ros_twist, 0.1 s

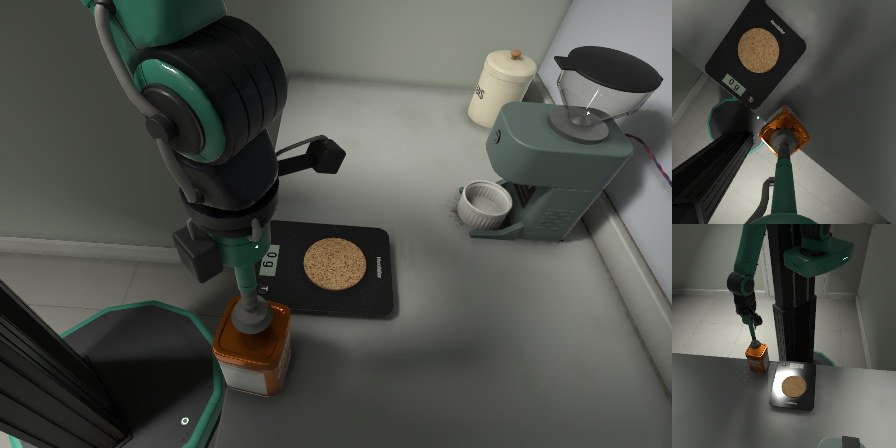R 210 -441 143, 0 0 -100, 0 -100 0, 0. Camera 112 -636 548, 48 43 -76, 73 -68 7

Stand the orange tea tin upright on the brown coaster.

twist: {linear: {x: -0.005, y: 0.004, z: -0.091}, angular: {x: 0.00, y: 0.00, z: 0.00}}
gripper: {position: 0.000}
